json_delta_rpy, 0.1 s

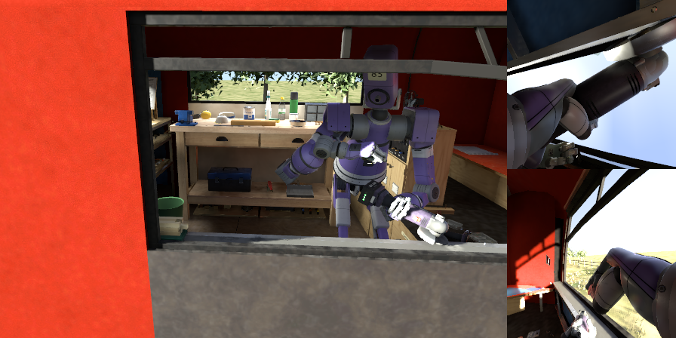R 453 -63 996, -14 83 -54, 66 49 57, 0, tips 21 44 80, 18 48 125, 6 43 74, -10 40 66. L 470 38 852, 48 17 86, -79 50 34, 0, tips 19 -41 117, 23 -68 122, 4 -30 96, -8 -30 95. Base. Camera 1651 -441 1293, -96 -8 -28, -9 100 1

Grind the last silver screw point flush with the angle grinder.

{"left": {"position": {"x": 0.1, "y": 0.5, "z": 3.6}}}
